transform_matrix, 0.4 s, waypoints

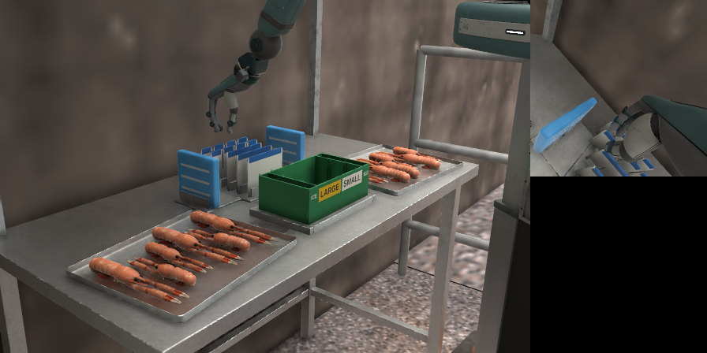R 499 -480 184, 0 1 -100, 66 -76 -1, 17, tips 15 31 125, 24 63 125, 6 63 125. Base. Camera 787 887 522, -26 -91 -32, -96 28 0
matrix: 0.755 0.656 -0.004 0.499 0.656 -0.755 0.007 -0.480 0.002 -0.008 -1.000 0.184; gripper: 0.017; thumb: 0.015 0.031 0.125; index: 0.024 0.063 0.125; middle: 0.006 0.063 0.125
base: 0.000 0.000 0.000

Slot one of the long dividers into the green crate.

matrix: 0.826 0.564 -0.001 0.457 0.564 -0.826 0.001 -0.554 0.000 -0.002 -1.000 0.173; thumb: 0.015 0.031 0.124
